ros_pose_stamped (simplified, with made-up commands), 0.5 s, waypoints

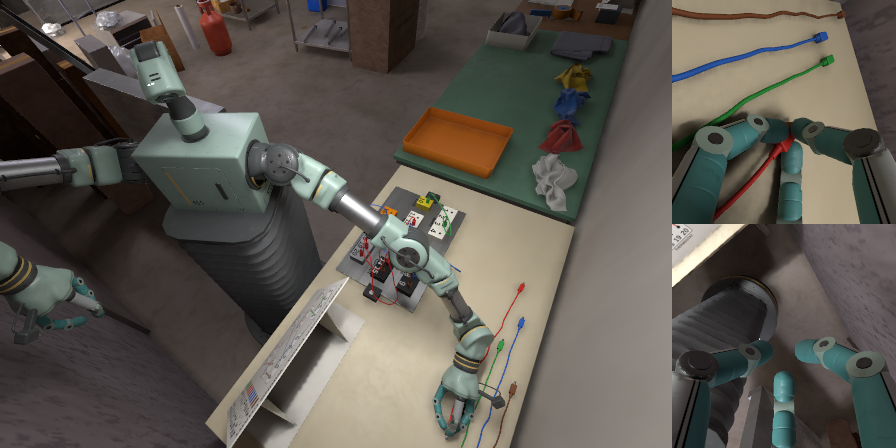R 437 -120 400, 0 0 -100, 0 -100 0, 23, tips 0 -19 146, 17 9 147, -17 10 147. L 515 653 13, 84 -21 -50, 49 -12 86, 9, tips 0 15 147, 10 1 142, -13 0 144. Base. Camera 577 469 947, -57 -16 -80, -14 99 -10
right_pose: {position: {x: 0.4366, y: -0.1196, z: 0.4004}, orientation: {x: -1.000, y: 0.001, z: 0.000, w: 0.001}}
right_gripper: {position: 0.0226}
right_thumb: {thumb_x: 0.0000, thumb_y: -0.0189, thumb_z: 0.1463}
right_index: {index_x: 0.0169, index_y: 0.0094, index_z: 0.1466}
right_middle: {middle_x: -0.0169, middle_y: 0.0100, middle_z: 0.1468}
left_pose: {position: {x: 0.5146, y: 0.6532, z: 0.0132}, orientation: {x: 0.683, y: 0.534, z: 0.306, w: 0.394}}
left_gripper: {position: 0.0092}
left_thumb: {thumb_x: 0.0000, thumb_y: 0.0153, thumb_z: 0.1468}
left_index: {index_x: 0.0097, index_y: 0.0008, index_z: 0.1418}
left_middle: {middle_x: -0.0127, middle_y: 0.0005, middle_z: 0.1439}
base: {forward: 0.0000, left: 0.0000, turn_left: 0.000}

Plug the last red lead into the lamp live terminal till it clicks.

right_pose: {position: {x: 0.4366, y: -0.1195, z: 0.4004}, orientation: {x: -1.000, y: 0.001, z: 0.000, w: 0.001}}
right_gripper: {position: 0.0227}
right_thumb: {thumb_x: 0.0000, thumb_y: -0.0190, thumb_z: 0.1463}
right_index: {index_x: 0.0170, index_y: 0.0094, index_z: 0.1465}
right_middle: {middle_x: -0.0166, middle_y: 0.0098, middle_z: 0.1467}
left_pose: {position: {x: 0.5288, y: 0.6443, z: 0.0706}, orientation: {x: 0.683, y: 0.534, z: 0.306, w: 0.394}}
left_gripper: {position: 0.0000}
left_thumb: {thumb_x: 0.0000, thumb_y: 0.0150, thumb_z: 0.1467}
left_index: {index_x: -0.0052, index_y: 0.0018, index_z: 0.1342}
left_middle: {middle_x: 0.0043, middle_y: 0.0013, middle_z: 0.1351}
base: {forward: 0.0001, left: -0.0001, turn_left: -0.001}
